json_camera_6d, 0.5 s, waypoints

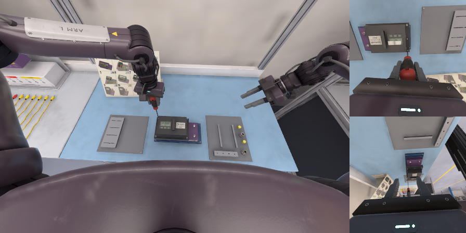R 325 -70 532, -67 37 65, -1 87 -50, 48. L -101 -69 570, 0 49 87, -99 -15 9, 33. Base. Head 0 60. Camera 692, 0 -49 -87
{"right": {"position": [0.325, -0.070, 0.532], "rotation": [0.746, 0.336, 0.575, -0.005, 0.866, -0.500], "gripper": 0.048}, "left": {"position": [-0.101, -0.069, 0.570], "rotation": [-0.171, 0.860, -0.481, -0.985, -0.149, 0.085], "gripper": 0.033}, "base": [0.000, 0.000, 0.000], "head": [0.001, 1.051]}

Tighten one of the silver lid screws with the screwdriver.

{"right": {"position": [0.325, -0.070, 0.532], "rotation": [0.746, 0.336, 0.575, -0.005, 0.866, -0.499], "gripper": 0.048}, "left": {"position": [-0.101, -0.065, 0.577], "rotation": [-0.808, 0.515, -0.286, -0.589, -0.702, 0.400], "gripper": 0.000}, "base": [0.000, 0.000, 0.000], "head": [0.002, 1.051]}
